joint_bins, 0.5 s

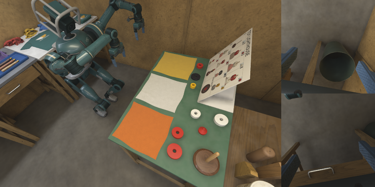R joints 111 7 -88 85 -70 97 -101, 415 39 903, 0 0 -100, 0 100 0, 110. L joints -21 118 30 101 117 -91 24, 404 395 903, 0 0 -100, 0 100 0, 110. Torso joints 184. Base. Camera 983 -551 1506, -37 49 -79, 88 46 -13

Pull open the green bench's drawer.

125 138 124 140 116 112 150 137 128 128 128 128 128 128 128 255 128 128 128 128
